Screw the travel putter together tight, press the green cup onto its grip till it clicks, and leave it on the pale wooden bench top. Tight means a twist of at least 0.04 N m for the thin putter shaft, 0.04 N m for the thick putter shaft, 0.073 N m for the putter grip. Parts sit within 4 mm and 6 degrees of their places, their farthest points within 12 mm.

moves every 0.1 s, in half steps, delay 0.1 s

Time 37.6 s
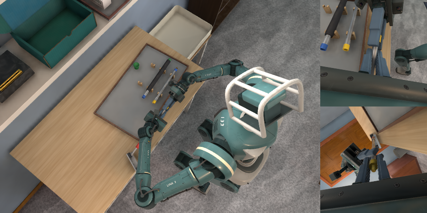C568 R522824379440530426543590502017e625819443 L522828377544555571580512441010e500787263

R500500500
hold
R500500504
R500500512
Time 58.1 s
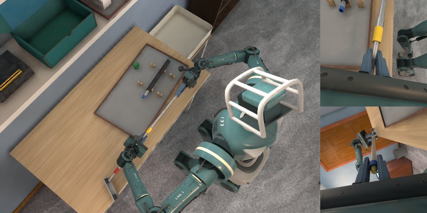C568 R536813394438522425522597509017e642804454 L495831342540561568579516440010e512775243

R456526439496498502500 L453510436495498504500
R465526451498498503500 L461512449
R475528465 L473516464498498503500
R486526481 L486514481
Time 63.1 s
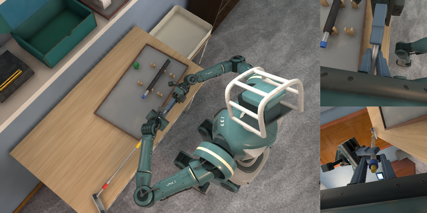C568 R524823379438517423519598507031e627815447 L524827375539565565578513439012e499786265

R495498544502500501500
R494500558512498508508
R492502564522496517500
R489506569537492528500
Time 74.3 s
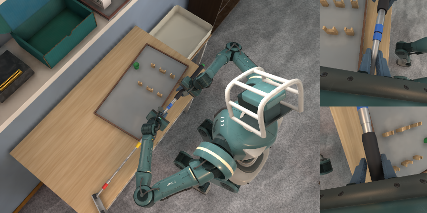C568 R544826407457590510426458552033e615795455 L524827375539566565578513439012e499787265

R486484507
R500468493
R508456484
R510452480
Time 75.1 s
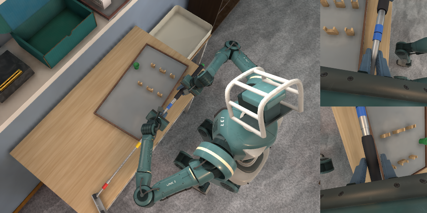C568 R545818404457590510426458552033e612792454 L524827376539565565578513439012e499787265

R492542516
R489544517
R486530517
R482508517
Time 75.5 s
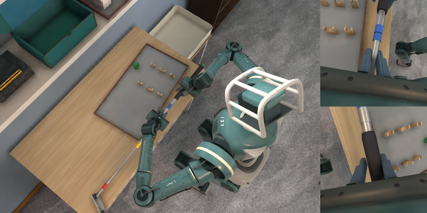C568 R544826407457590510426458552033e615795455 L524827375539566565578513439012e499787265

R487484509
R500466493
R508456484
R511454483
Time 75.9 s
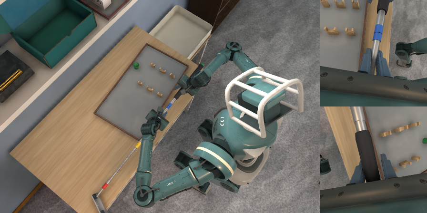C568 R542824408457590510425459552033e614794455 L523827376539565565579513440012e499786265

R509464487
R503482495
hold
hold
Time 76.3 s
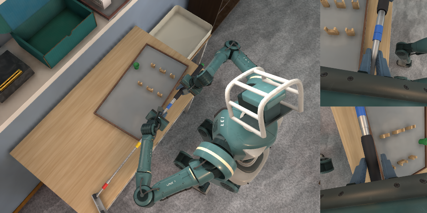C568 R543818405457590510425459552033e611791454 L523827376539565565579513440012e499786265

R502490504500502500512
R509484508
R520476510499500502500
R527468513498498503500
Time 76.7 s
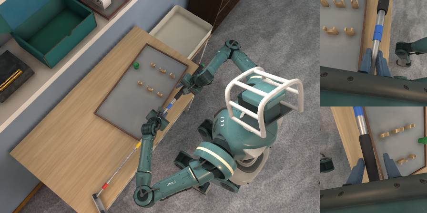C568 R544816406457590510426459553045e612790455 L524827376539565565578513439012e499787265

R531462515491494506500
R535458516485492509500
R536460518480490513500
R535466523476486515500
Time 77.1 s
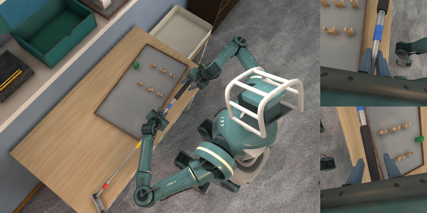C568 R551807409453588503426459553045e623787459 L524827376539565565578513439012e499787265

R537474528473486516500e635490508
R538480534472486518500
R541484540471484519500
R539490547470484517500
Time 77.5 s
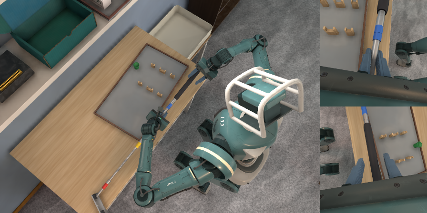C568 R559801415442579480426459553045e651785460 L524827376539565565578513439012e499786265

R539496551470486517500
R539500551471486519500
R536504552471486519500
R531506551472484518500
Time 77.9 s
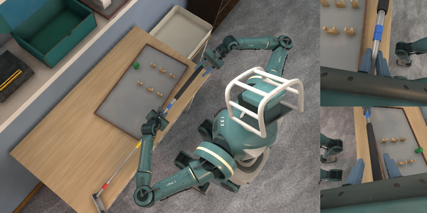C568 R568800426436564458425461554045e677775453 L524827375539565565578513439012e499786265

R526512548474484519500
R524514544473484520500
R518516538471486519500
R513520532472486518500
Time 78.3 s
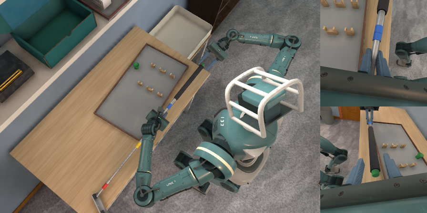C568 R575802437434544439425461554045e682771450 L524827376539565565578513439012e499786265

R508520524475486517500
R504518517480488513500
R500512507487492509500
R498508503491496506500
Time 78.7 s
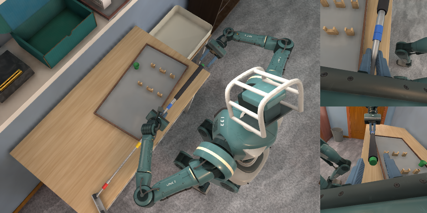C568 R577806443436522426425462554045e678780452 L524827376539565565578513439012e499786265

hold
hold
hold
R498500496e499496502
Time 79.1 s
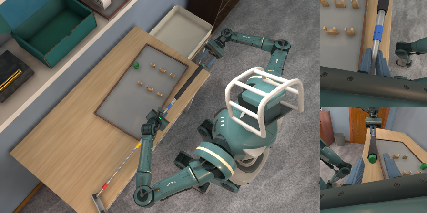C568 R576807444437518424425462554045e676783452 L524827376539565565578513439012e499786265

R495502492500498500500e496498502
R491504485
R487508480500500500490
R483508475
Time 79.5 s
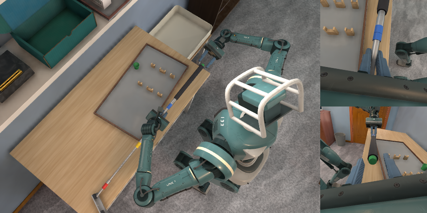C568 R575808442438518424424462553045e675783452 L524827376539565565578513439012e499786265

R481508474499500502500
R484506478
R488504482
R492502490
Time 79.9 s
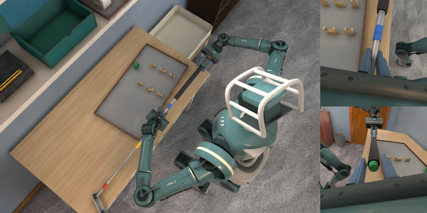C568 R571810437437517424425462553035e674786453 L524827376539565565578513439012e499786265

R494502494498500496487
R498500496488504482500
R500500500472508466500
R500500500455512445500
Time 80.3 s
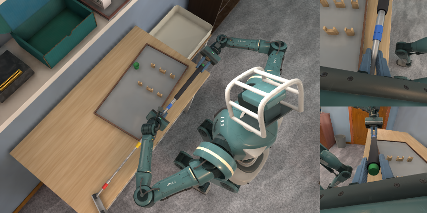C568 R570810435437517424423469556025e673786453 L524827376539565565578513439012e499786265

R500500500442516427500
R500498500438516419496
R500500500436516418500
R503500499436516418500
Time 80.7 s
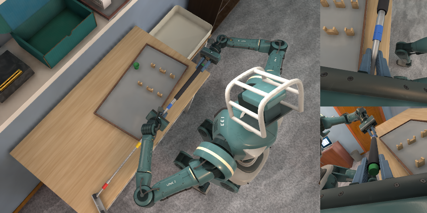C568 R570810435437517424431533564025e673785453 L524827375539565565578513439012e499786265

R503500499434516417500
R500500500436516418500
R500500500436516418500
R501500498434516417500
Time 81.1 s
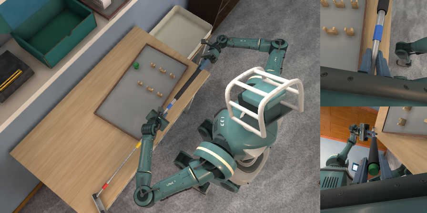C568 R570810435437517424478590538025e673783454 L524827375539565565578513439012e499786265

R501498498434514417500
R501498498434514417500
R501498498434516417500
R500500500434518415507
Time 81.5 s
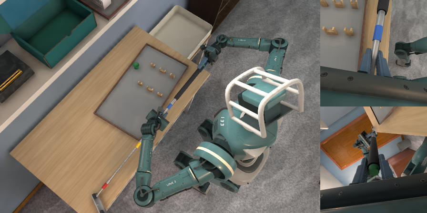C568 R570810435438517424538592489025e673782454 L524827375540565564578512439013e499786265

R500500500434518415506 L500502500502500501500
R500500500435518413500 L500502500
R500500500436518414500
R500500500435516413500
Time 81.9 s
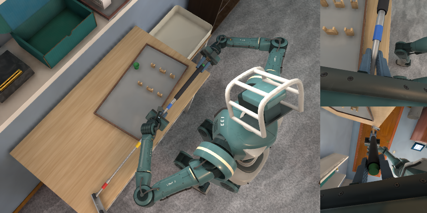C568 R570810435437516424575537446026e672781454 L524827376540566564578512439013e499786265

R500500500435516413500
R500502500433516412500
R501500498437514417500
R500500500444512428500
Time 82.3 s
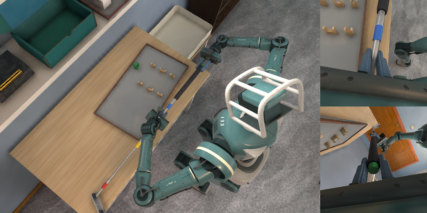C568 R570810435437517425565459436025e673780455 L524827375540566564578512439012e499786265

R501500498456510443500e495490504
R501500498474504467500
hold
hold
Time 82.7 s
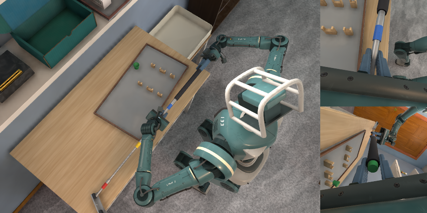C568 R570810435437517424536420452025e672778455 L524827375540566564578512438012e499786265

R501500498498500499514
hold
hold
hold
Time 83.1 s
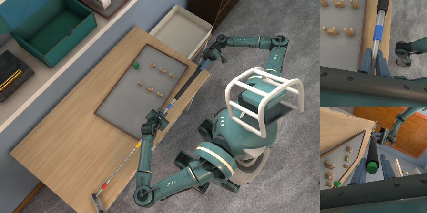C568 R570810435437517424536420452035e672778455 L523827376539565565578514439012e499786265

R501500503
R501496510
R500490519
R497482531502500501500
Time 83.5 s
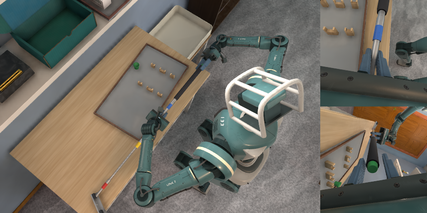C568 R570810436437517424535419453039e672778455 L524827375539565565578514439012e499786265

R494476543507500504518
R482478546522502514500
R469486542538504527500
R452496531556504538500
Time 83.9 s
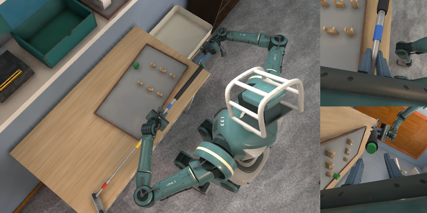C568 R568805444436520426539425446052e670778456 L524827375539565565578514439012e499786265

R439508520573502545500
R433516512582498546500 L500502500
R426522507586496544500 L502508501499500502500
R424526503588494540500 L502516501
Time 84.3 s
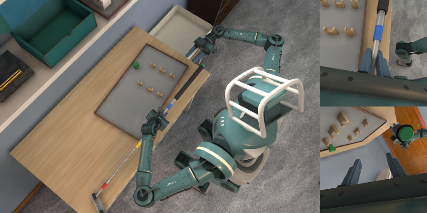C568 R556806450427534440555477420057e665779458 L524827376539566565578514439012e499786265

R422528502592490535500 L504522500496500502500
R420532503593488529500 L504530500495500504500
R418534502593484522500 L504534500495500504500
R418536502593482517500e428494513 L503530502497500505500
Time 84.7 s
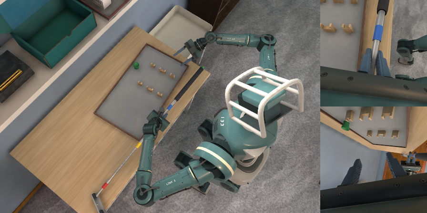C568 R538813451420548463558546433057e656782460 L524832376537568563578515439012e499788266

R420538503595480511500e420488510 L503524502498500503500
R421536504595478504500e411492505 L503518499496500502500
R421536504594476498500e406494499 L503510499
R423536505593474493500
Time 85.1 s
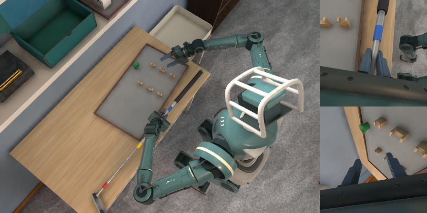C568 R520820451419558489559580492057e638781462 L525838376534571562577517438012e498790268

R425534509594472487500 L500500500
R429534511591472480500
R433530512587472475500e396480469
R442524513579474473500e404474464 Le497492501
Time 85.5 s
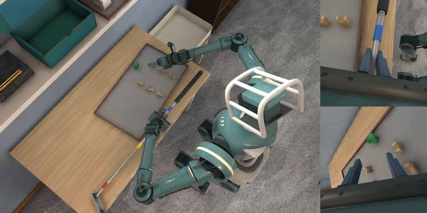C568 R503828452425564516560556558057e616780459 L525839376534571561577517438012e498790268

R451518514568478475500e419482462
R467514510549484479500e440490468
R480508506530490486500e464490479
R492504505513496494500
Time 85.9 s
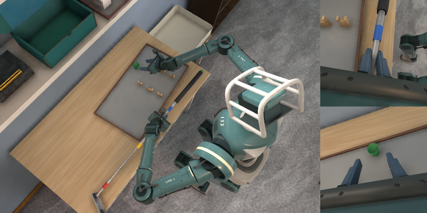C568 R492832454433565536553508585057e598776451 L525839376534571561577517438012e498789268

hold
hold
R500500500500500500500
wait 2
L501498498
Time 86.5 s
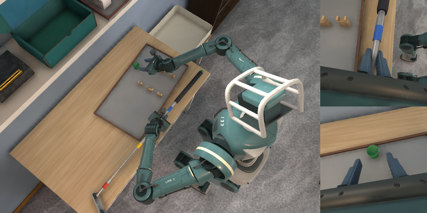C568 R491832455434564539551501586057e596775450 L525839376534571561577517438012e498789268

hold
L501498498
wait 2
R494506501
R488512504
R480520509
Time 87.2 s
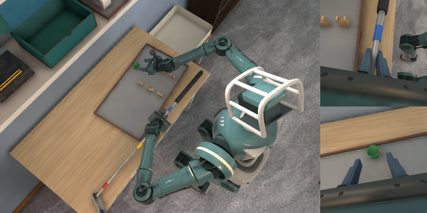C568 R490833455434564539551501586057e596776450 L525839376534571561577517438012e498789268

R474526514
R470528514
R471526515
R476524511
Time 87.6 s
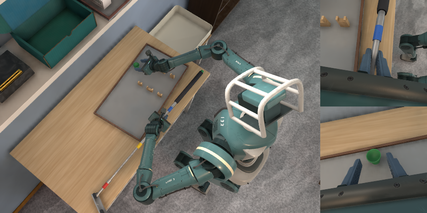C568 R484839458434564539551501586057e591779446 L525839376534571561577517438012e498789268

R482518510
R487512506
R492508505
R496504502
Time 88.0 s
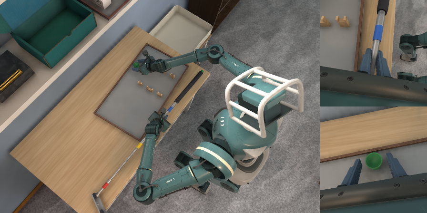C568 R480843460434564539551501586057e587783441 L525839376534571561577517438012e498789268

hold
hold
R500498500500500500460
R500498500500500500460
R500500500500500500460
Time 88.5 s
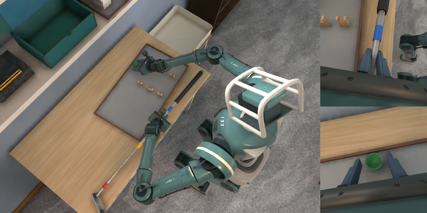C568 R480843461434564539551501586054e587783441 L525839376534571561577517438012e498789268

R500500500500500500460
R500500500500500500464
hold
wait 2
R500494500
